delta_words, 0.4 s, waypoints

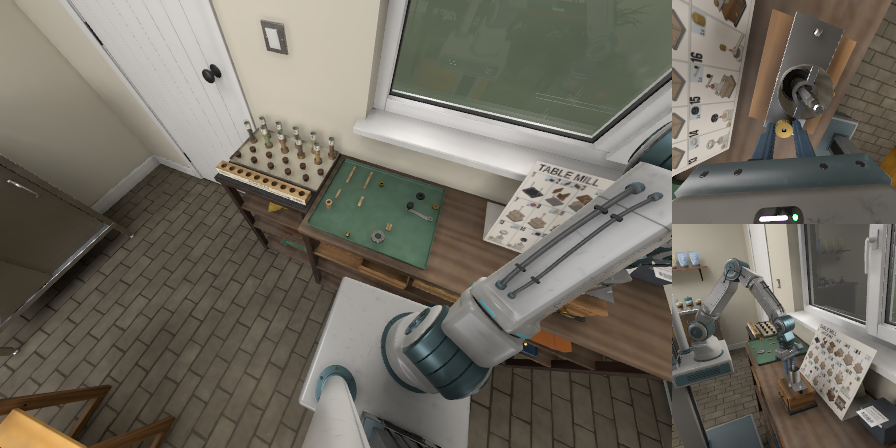R 657 626 201, -1 100 0, -2 0 -100, 25. Base. Camera 754, 0 87 50, 100 0 0

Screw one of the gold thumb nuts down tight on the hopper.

R down 1 near 1 cw 50 close 25 B500500500
